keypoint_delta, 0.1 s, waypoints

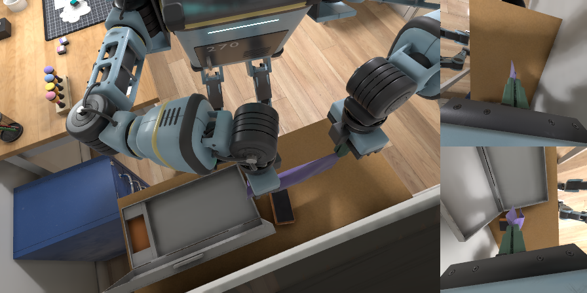R 20 545 164, 3 100 -7, -33 7 94, 2. L 214 547 235, 3 100 -6, 33 -6 -94, 2. Base. Camera 717, -10 90 42, 99 11 0

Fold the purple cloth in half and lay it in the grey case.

R407502463502497490504499481 L406502466502498490505499481 B500500500
